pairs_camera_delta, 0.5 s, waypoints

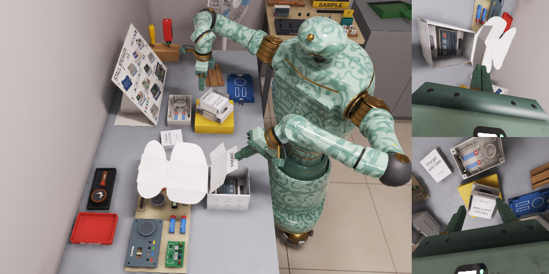R -12 -229 1423, -1 67 74, 13 -74 66, 68. L 109 62 1129, -74 43 52, -68 -51 -53, 0. Base. Camera 1126, 1 -66 -75

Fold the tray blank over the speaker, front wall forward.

R: position x=+0 y=+0 z=+0 | L: position x=+34 y=+26 z=+27 rotation rx=+0.1 ry=+6.7 rz=-6.0 grip=-1 | base forward=+0 left=+0 turn_left=+0.0
